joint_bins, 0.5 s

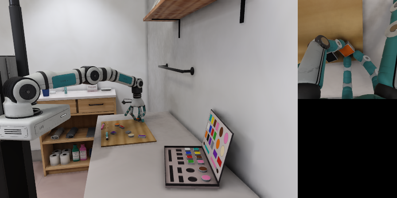R joints -59 78 30 0 72 12, 449 645 26, 0 0 -100, 69 73 0, 27, tips 0 -22 146, 105 -34 136, 12 17 146, -12 17 146, -104 -34 136. Torso joints 663. Base. Camera 717 -851 474, -12 97 -20, 99 12 -2

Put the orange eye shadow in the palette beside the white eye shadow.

134 102 161 128 122 133 19 128 128 128 127 128 128 128 128 128 128 128 128 128 128 128 128 128 128 128
